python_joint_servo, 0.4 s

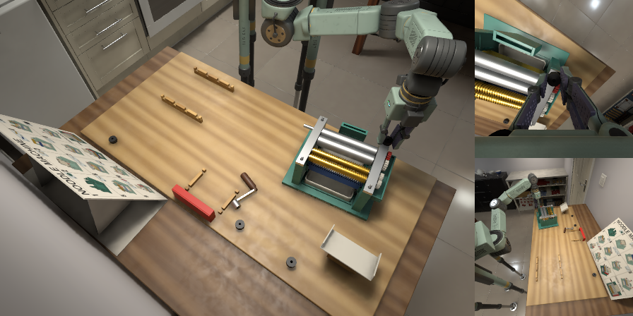R joints -75 106 71 81 76 111 167, 684 288 158, 0 1 -100, -2 100 0, 23. Torso joints 588. Base. Camera 1196 -11 795, -54 -9 -83, -12 99 -3
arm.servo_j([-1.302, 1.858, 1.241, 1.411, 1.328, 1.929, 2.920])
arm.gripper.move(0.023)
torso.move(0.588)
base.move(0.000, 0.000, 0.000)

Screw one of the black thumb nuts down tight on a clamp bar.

arm.servo_j([-1.301, 1.858, 1.241, 1.411, 1.328, 1.929, 2.929])
arm.gripper.move(0.038)
